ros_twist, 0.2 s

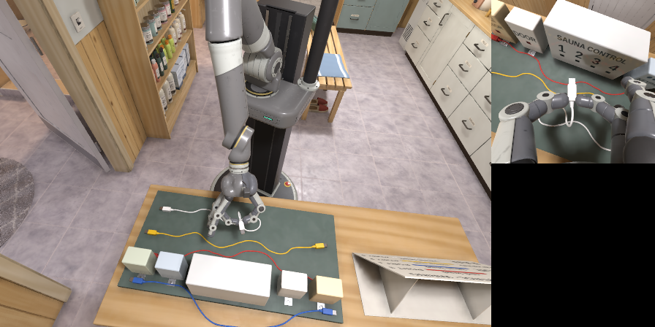R 529 186 133, 50 34 -80, 62 -78 6, 10, tips 0 -19 157, 30 94 176, 0 14 160, -30 94 176. Base. Camera 850 355 886, -56 -28 -78, -49 87 4

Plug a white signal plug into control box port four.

twist: {linear: {x: 0.181, y: -0.175, z: -0.137}, angular: {x: 0.00, y: 0.01, z: -1.02}}
gripper: {position: 0.000}
thumb: {thumb_x: 0.000, thumb_y: 0.000, thumb_z: 0.000}
index: {index_x: 0.000, index_y: 0.000, index_z: 0.000}
middle: {middle_x: 0.000, middle_y: 0.000, middle_z: 0.000}
ring: {ring_x: 0.000, ring_y: 0.000, ring_z: 0.000}
cmd_vel: {linear: {x: 0.000, y: 0.000}, angular: {z: 0.00}}
